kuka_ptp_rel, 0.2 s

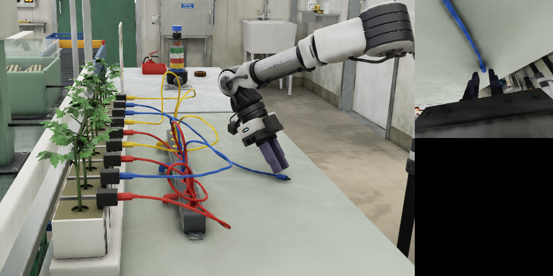R joints -32 103 112 100 77 101 -6, 666 -17 32, -31 49 -82, -85 -53 0, 22. Torso joints 666. Base. Camera 1233 958 432, -35 -89 -29, -93 36 2

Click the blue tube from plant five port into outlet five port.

PTP_REL {A1 0.54, A2 -0.99, A3 0.91, A4 -0.62, A5 0.81, A6 -0.70, A7 -0.10}
